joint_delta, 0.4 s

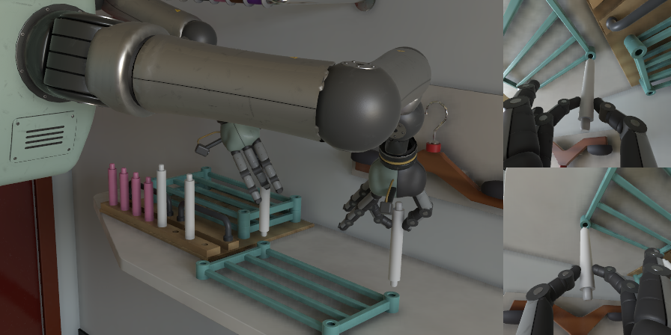R joints 76 73 -77 105 -63 -5 -1, 579 -362 170, 40 23 -89, -50 87 0, 13, tips 0 -17 144, 23 89 140, 0 14 145, -23 89 140. L joints 105 18 -113 103 -49 -10 43, 579 -32 169, 35 -29 -89, 64 77 0, 14, tips 0 16 144, 23 -78 145, 0 -15 146, -23 -78 145. Torso joints 807. Base. Camera -412 -1058 593, 66 71 -27, 74 -68 2

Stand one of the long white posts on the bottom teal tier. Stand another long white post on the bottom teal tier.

R499499501503499497504487t500528486i500500500m500460474r500500500 L500504499503501500498486t500472485i500499500m500542473r500499500 B500500500
